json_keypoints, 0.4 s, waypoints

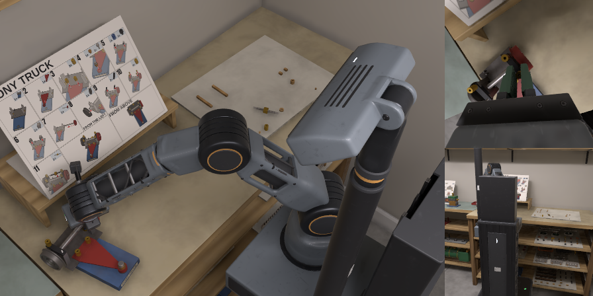R 524 312 106, 45 -16 -88, -34 -94 0, 12. Base. Camera -185 659 1186, 41 -51 -76, -78 -63 0
{"arm": {"points": [470.8, 331.6, 212.0, 529.9, 327.2, 106.5, 519.1, 297.5, 106.4]}, "base": [0.0, 0.0, 0.000]}

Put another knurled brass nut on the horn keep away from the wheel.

{"arm": {"points": [473.0, 337.1, 208.5, 530.4, 326.1, 102.7, 518.3, 299.9, 102.8]}}
